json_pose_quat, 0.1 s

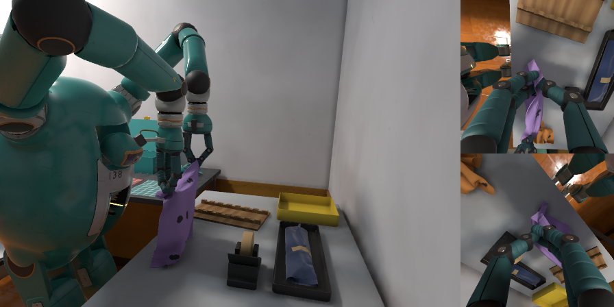R 334 -124 214, -1 0 -100, -71 71 1, 0, tips 0 -4 145, 12 -1 144, -12 7 147. L 348 80 241, 0 8 -100, 100 -1 0, 0, tips 0 5 145, 12 -5 147, -12 -2 147. Base. Camera 580 -788 420, -15 98 -17, 99 16 5
{"right": {"position": [0.334, -0.124, 0.214], "rotation": [0.003, 0.382, -0.924, -0.002], "gripper": 0.000, "thumb": [0.000, -0.004, 0.145], "index": [0.012, -0.001, 0.144], "middle": [-0.012, 0.007, 0.147]}, "left": {"position": [0.348, 0.080, 0.241], "rotation": [0.027, -0.709, -0.704, -0.030], "gripper": 0.000, "thumb": [0.000, 0.005, 0.145], "index": [0.012, -0.005, 0.147], "middle": [-0.012, -0.002, 0.147]}, "base": [0.000, 0.000, 0.000]}

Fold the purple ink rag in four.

{"right": {"position": [0.341, -0.124, 0.210], "rotation": [0.004, 0.381, -0.925, -0.002], "thumb": [0.000, 0.011, 0.137], "index": [0.012, -0.007, 0.141], "middle": [-0.012, -0.007, 0.141]}, "left": {"position": [0.361, 0.078, 0.247], "thumb": [0.000, -0.009, 0.138], "index": [0.012, 0.008, 0.141], "middle": [-0.012, 0.010, 0.141]}}
